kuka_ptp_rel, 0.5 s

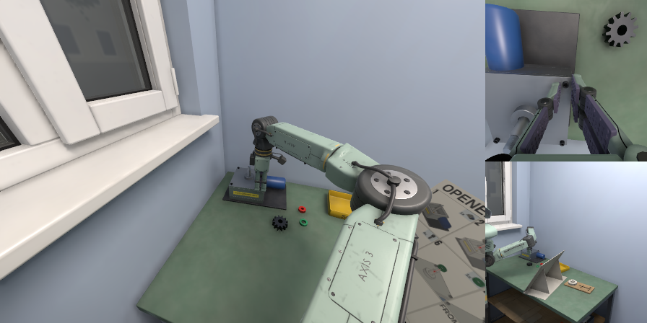R joints 32 110 -90 84 -70 91 134, 776 118 102, 0 1 -100, -99 -14 0, 16. Torso joints 602. Base. Camera 242 27 535, 82 26 -51, 30 -95 0

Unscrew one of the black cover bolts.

PTP_REL {A1 -0.38, A2 1.10, A3 -1.21, A4 -0.57, A5 1.13, A6 -0.73, A7 14.06}
GRIP(7.0)
